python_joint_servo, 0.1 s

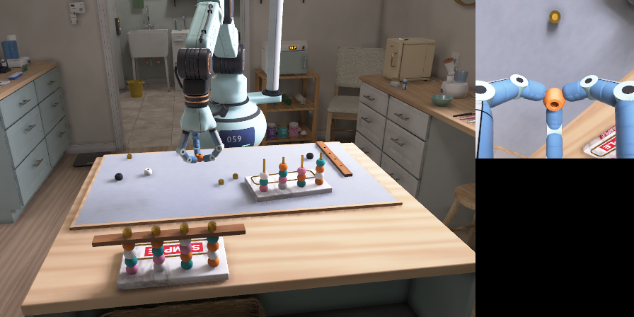R joints 23 47 65 2 64 -21, 584 -255 102, 0 -1 -100, 100 -6 0, 19, tips 0 -19 132, 15 9 132, -15 8 132. Torso joints 317. Base. Camera 1562 -448 516, -88 27 -38, 30 95 -1
arm.servo_j([0.410, 0.824, 1.128, 0.030, 1.113, -0.362])
arm.gripper.move(0.019)
arm.move_thumb(0.000, -0.019, 0.132)
arm.move_index(0.015, 0.009, 0.132)
arm.move_middle(-0.015, 0.008, 0.132)
torso.move(0.317)
base.move(0.000, 0.000, 0.000)

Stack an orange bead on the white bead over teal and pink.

arm.servo_j([0.334, 0.831, 1.076, 0.028, 1.156, -0.285])
arm.gripper.move(0.005)
arm.move_thumb(0.000, -0.017, 0.131)
arm.move_index(0.013, 0.008, 0.131)
arm.move_middle(-0.013, 0.007, 0.131)
